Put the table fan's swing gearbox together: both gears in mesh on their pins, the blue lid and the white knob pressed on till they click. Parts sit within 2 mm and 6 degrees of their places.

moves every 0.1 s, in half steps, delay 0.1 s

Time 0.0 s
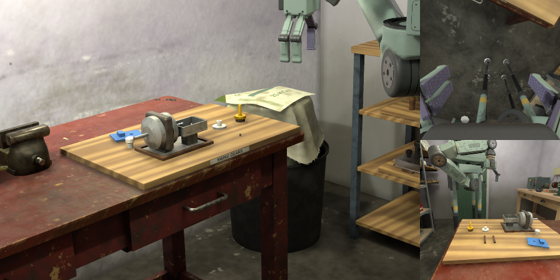C519 R549580624500600500545500589120e595546696

hold
B501498500
B504492500
B509485500
B514477500
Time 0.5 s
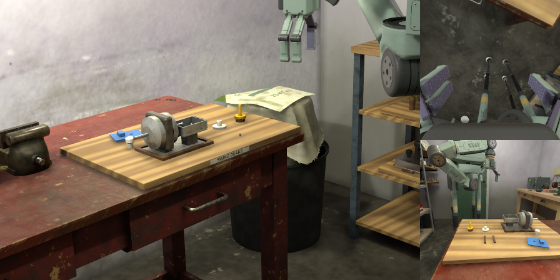C519 R549580626500600500545500589120e595546698

B517471500
B520466500
B522463500
B523460500
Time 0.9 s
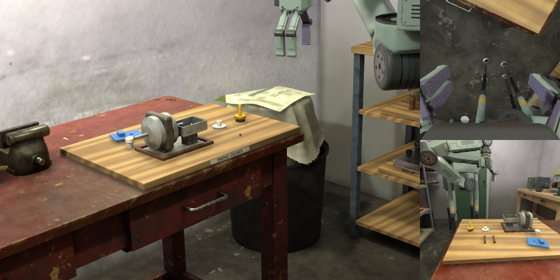C519 R547580641500600500545500589120e594546711

B523460500
B523462500
B522464500
B519468500
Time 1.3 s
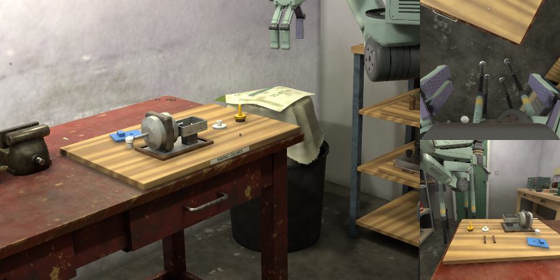C519 R546580660500600500545500589120e593546730

B515473500
B511480500
B507487500
hold
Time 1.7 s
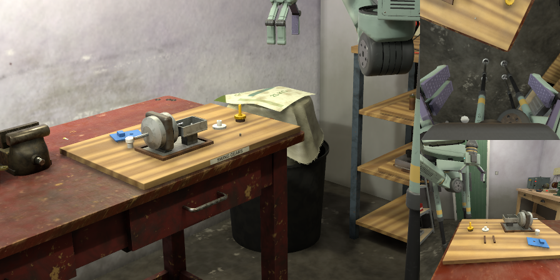C519 R545580673500600500545500589120e592546744

hold
hold
R487514506500496500460 B500499500
R471530513500492500460
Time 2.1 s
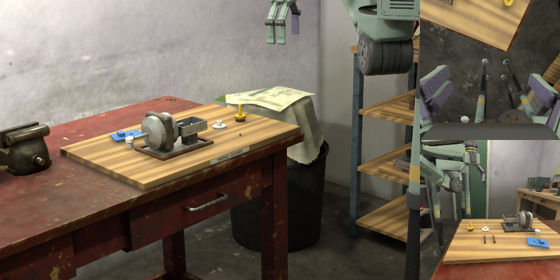C519 R545580673500600500544500590120e592546746

R453550519500482500460
R437564524500474500500
R426574528500466500500e455558515
R425574531501462502460
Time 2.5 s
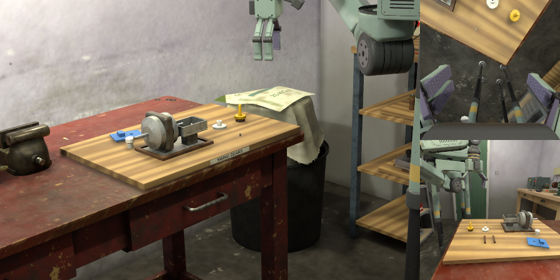C519 R534592678501600500531500595114e585554749

R424576530501458502460e467546508
R423578531501456502460e476530503
R424578532500458504460e476536503
R425576531500462504460
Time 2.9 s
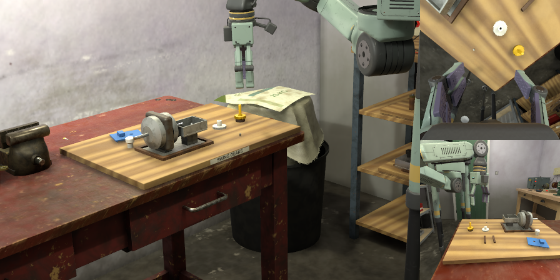C519 R518609684501600500500500600079e578564750

R431578528501468502468
R437574524501474502500
R458556516
R480534510
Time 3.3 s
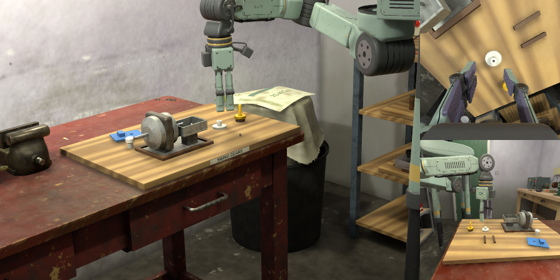C519 R504625690501600500479500598043e571574750

R493516504
R497506502
R498502501
hold
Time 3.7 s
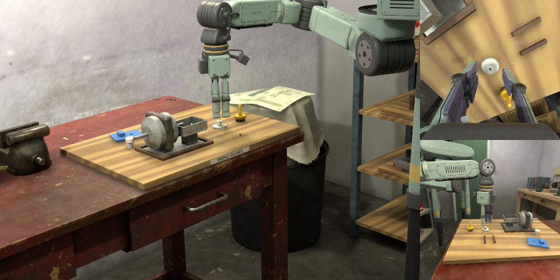C519 R503628691500600500479500598042e570577750

R500500500500498500500
hold
R500500500500500500500
R500502500500500500483
R500514500
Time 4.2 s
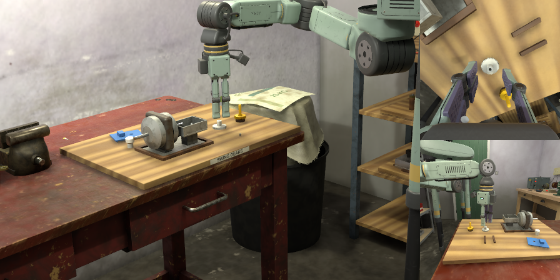C519 R502628691500600500478500598042e570577750

R501526502
R501528502500502500500
R500524500
R500514500
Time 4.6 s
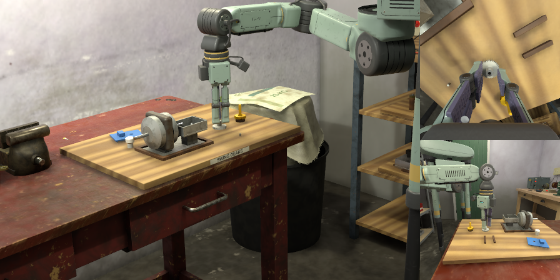C519 R503633691500600500479500598025e570579751

R500506500
R500502500
R500502500500500500475
hold
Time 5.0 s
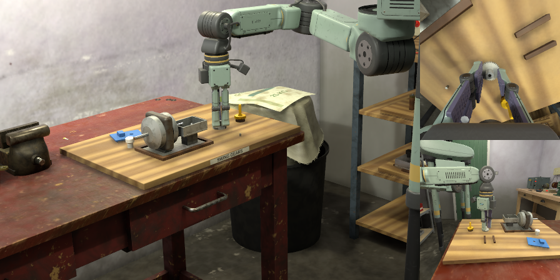C519 R503634691500600500479500598025e570580751

R500500500
hold
hold
hold
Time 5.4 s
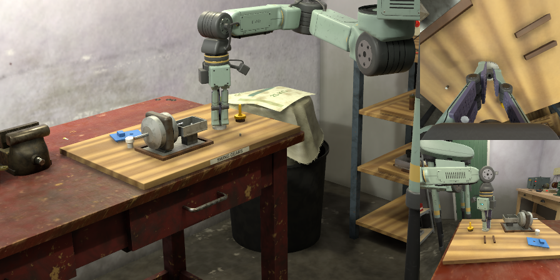C519 R503634691500600500479500598010e570580751

hold
hold
hold
hold
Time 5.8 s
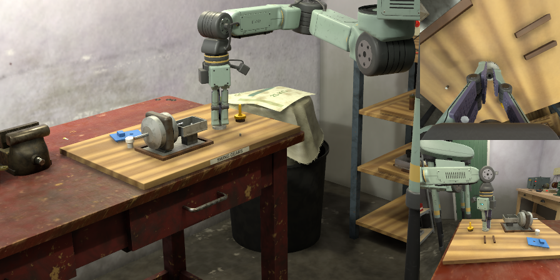C519 R503634691500600500479500598010e570580751

R500482500
R499462498500498500500
R494448490500492500500
R488446477500482500500
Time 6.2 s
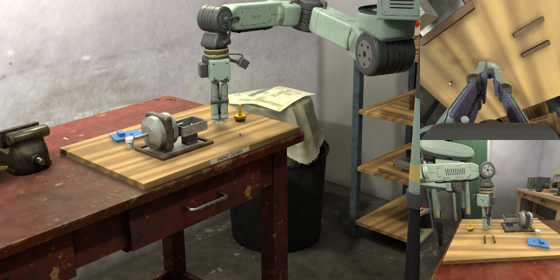C519 R502629690500600500478500597009e570578750

R475450455500470500500
R461456432500460500500
R453466419500454500500
R451472415500454500500
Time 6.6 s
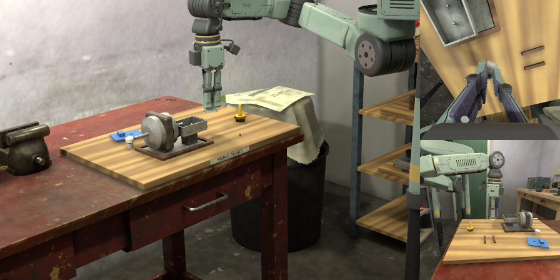C519 R495618677500600500451500587009e556572742

R455482422500462500500
R460490431499470503500
R474502453499484503500
R486510473498494501500
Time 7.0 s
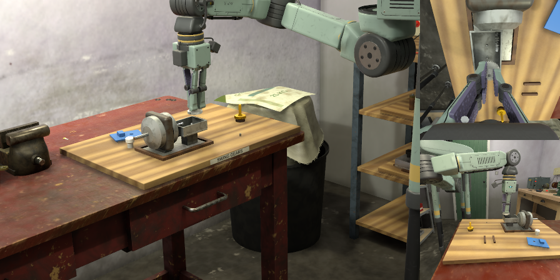C519 R487615663500600500433500574009e545571733

R494510490
hold
hold
R500500500
hold
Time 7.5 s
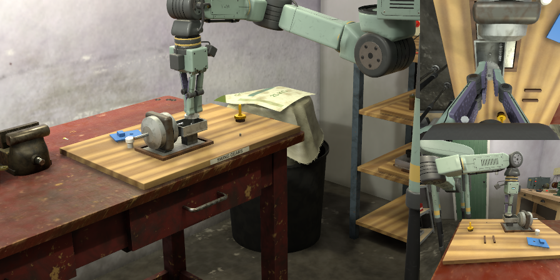C519 R486617661500600500433500574009e542572731

hold
R498504501
R499510503
R499516503
R500518500
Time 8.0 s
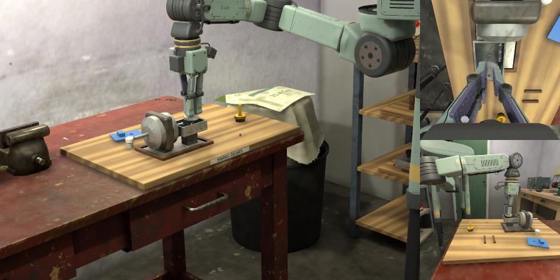C519 R485619662500600500433500574009e542573731

R500518500
R500518500
R500516500
R500514500
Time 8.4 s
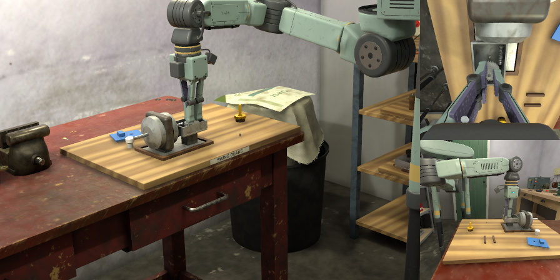C519 R485622661500600500433500574009e542574731

R500512500
R500510500
hold
hold
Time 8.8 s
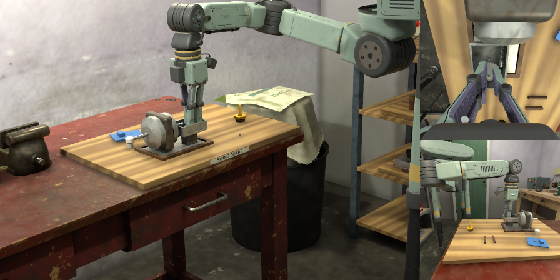C519 R485624661500600500433500574009e542576731

R500502500500500500510
hold
hold
hold
hold
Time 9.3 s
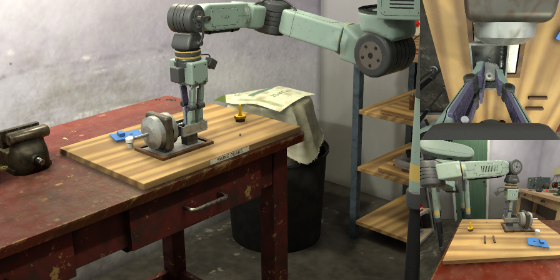C519 R485625661500600500433500574020e542576731

hold
R500482500
R502464503500500500520
R518464522500506500500
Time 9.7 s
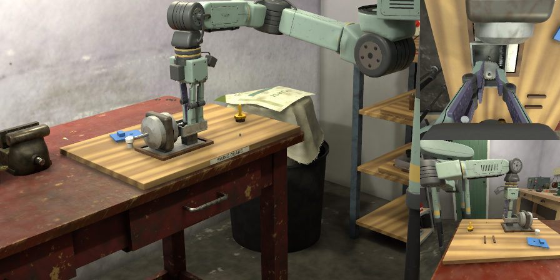C519 R486621662500600500433500574020e542574731

R534476545500512500500
R552488567500522500500
R562496579502530499500
R567500583502534499500
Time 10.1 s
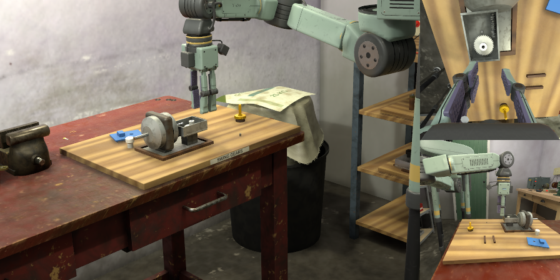C519 R494618672499600500442500581039e550572738

R568502585499536498500
R567502583499536498500
R569504587502536499500
R565508580502530499500
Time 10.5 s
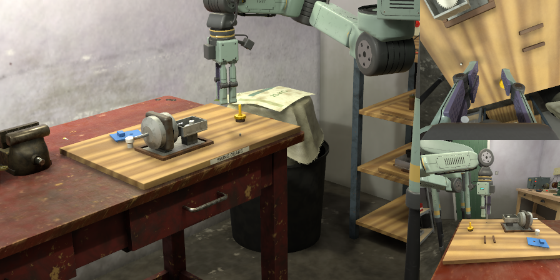C519 R508618690499600500465500594040e571573750

R557512571501522497500
R537516550499512498500
R519518524
R508514509
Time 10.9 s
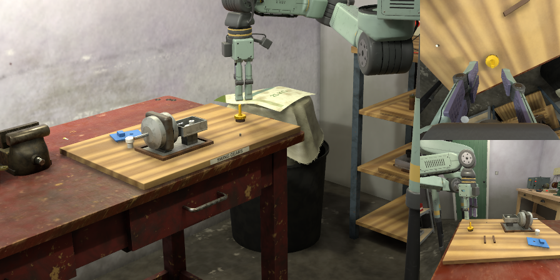C519 R519621703499600500478500598039e591577756

R502506503502500499500
hold
hold
hold
hold
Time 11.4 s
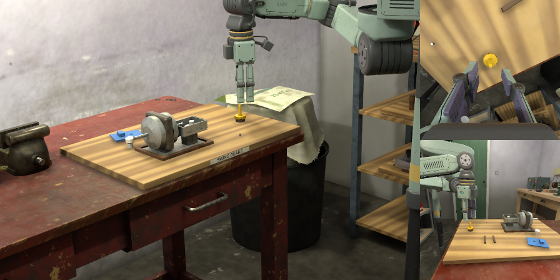C519 R519622704500600500478500598040e591578756

R498510501500500500482
R498522501
R500530500
R500530500
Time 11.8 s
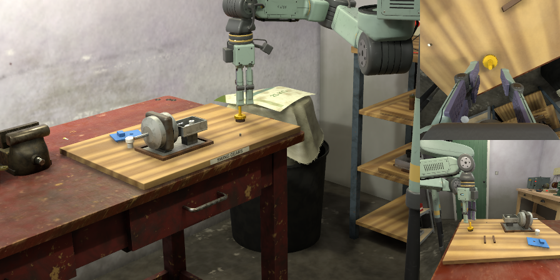C519 R519626704500600500478500598029e591580757

R500524500
R500518500
R500510500
R500506500
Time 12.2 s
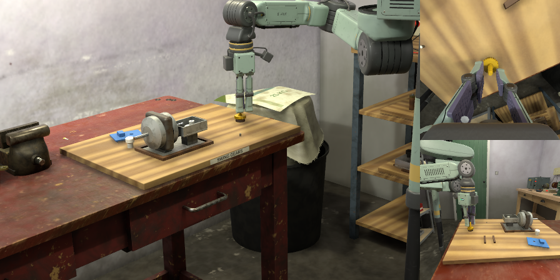C519 R519630704500600500478500598022e591581757

hold
hold
R500500500500500500479
hold
hold
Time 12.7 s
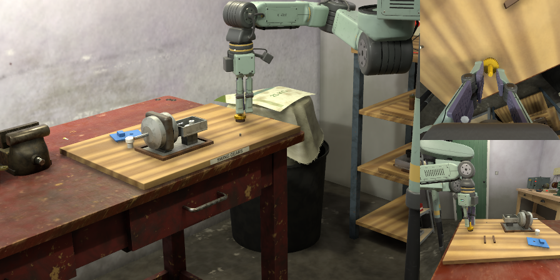C519 R519630704500600500478500598021e591582757

hold
hold
hold
hold
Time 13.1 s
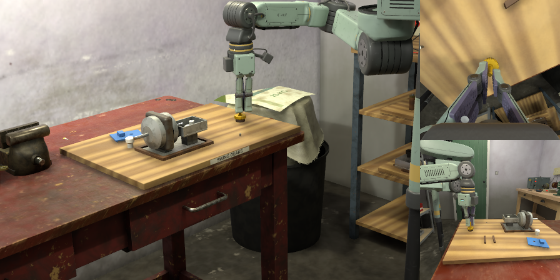C519 R519630704500600500478500598007e591582757

hold
hold
hold
R500482500
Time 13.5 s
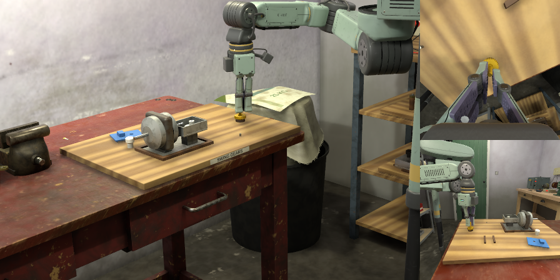C519 R519630704500600500478500598006e591582757

R498464497
R485456483500494500500
R469462465500490500500
R454468444499482498500
